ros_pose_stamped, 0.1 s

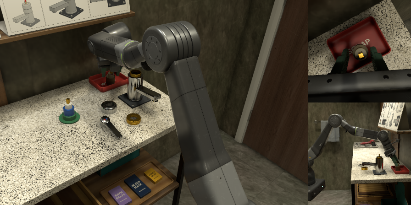R 796 26 878, 48 -7 -87, -14 -99 0, 43. Base. Camera -210 382 1471, 72 -40 -56, -44 -90 8
pose: {position: {x: 0.7958, y: 0.0264, z: 0.8778}, orientation: {x: 0.966, y: -0.069, z: 0.250, w: 0.016}}
gripper: {position: 0.0434}
base: {forward: 0.0000, left: 0.0000, turn_left: 0.000}

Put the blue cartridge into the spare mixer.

pose: {position: {x: 0.7754, y: 0.0306, z: 0.8959}, orientation: {x: 0.966, y: -0.064, z: 0.250, w: 0.015}}
base: {forward: 0.0002, left: 0.0001, turn_left: 0.000}
